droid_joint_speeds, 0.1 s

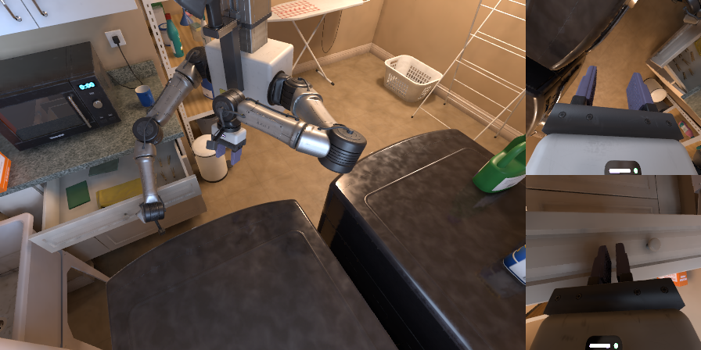R joints 71 7 -115 48 -112 95 -31, 589 -200 72, -9 -70 -71, 99 -13 0, 12. L joints 106 49 -81 132 97 -97 -96, 394 180 475, 26 0 -97, 0 -100 0, 49. Torso joints 585. Base. Camera 803 596 1088, -51 -36 -78, -54 84 -3

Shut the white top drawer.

[0.05, 0.31, -0.03, 0.50, -0.03, 0.01, 0.21, 0.88, 0.00, 0.02, 0.00, 0.00, 0.01, -0.01, -0.02, 0.48, 0.000, 0.000, 0.000, 0.00]
